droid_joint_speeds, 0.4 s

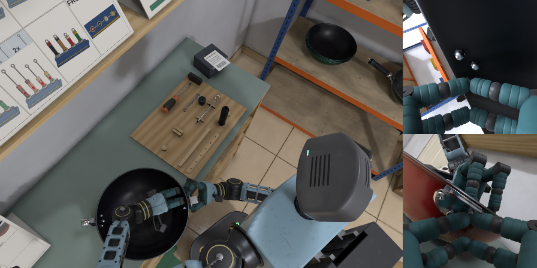R joints -18 -2 -36 90 121 -42 -80, 318 167 64, 37 88 28, 67 -47 57, 0, tips 19 -7 109, 19 8 109, -19 5 109, -19 -7 116. L joints 74 81 -112 113 -18 52 38, 323 161 86, -9 -94 -32, 42 25 -87, 0, tips 19 7 109, 19 -7 109, -19 -5 108, -19 5 108. Torso joints 725. Base. Camera 105 348 1090, 32 -34 -88, -60 -80 9

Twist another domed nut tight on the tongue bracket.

[0.00, 0.00, 0.00, -0.01, 0.00, -0.01, -0.01, 1.00, 0.000, 0.000, 0.000, 0.000, 0.000, 0.000, 0.000, 0.000, 0.000, 0.000, 0.000, 0.000, -0.10, -0.29, 0.13, -0.33, -0.04, 0.61, -1.98, 1.00, 0.000, -0.003, -0.002, 0.000, 0.007, -0.007, 0.000, 0.006, -0.005, 0.000, -0.006, -0.005, 0.002, 0.000, 0.000, 0.000]
